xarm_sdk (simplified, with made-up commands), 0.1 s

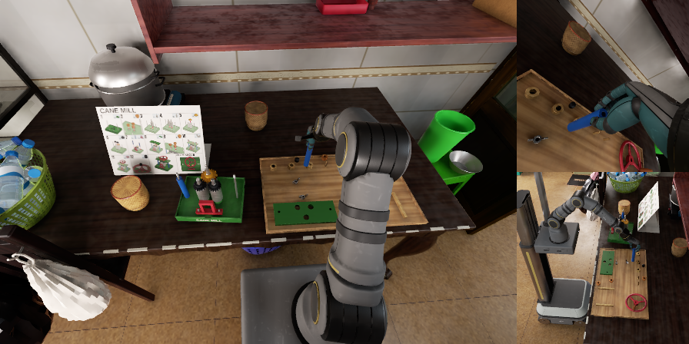R 604 -82 932, 1 0 -100, 99 -14 1, 11, tips 13 26 104, 18 49 105, 3 51 106. Base. Camera 15 153 1543, 61 -4 -79, -7 -100 0
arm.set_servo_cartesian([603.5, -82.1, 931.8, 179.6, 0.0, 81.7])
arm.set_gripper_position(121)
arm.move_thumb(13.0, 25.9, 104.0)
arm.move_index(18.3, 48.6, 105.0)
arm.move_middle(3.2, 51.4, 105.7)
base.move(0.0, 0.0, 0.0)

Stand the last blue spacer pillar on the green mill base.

arm.set_servo_cartesian([581.1, -21.1, 958.6, 180.1, 0.1, 82.1])
arm.set_gripper_position(5)
arm.move_thumb(14.1, 41.9, 98.4)
arm.move_index(17.3, 39.3, 101.3)
arm.move_middle(3.6, 44.5, 102.8)
base.move(0.1, 0.1, 0.0)
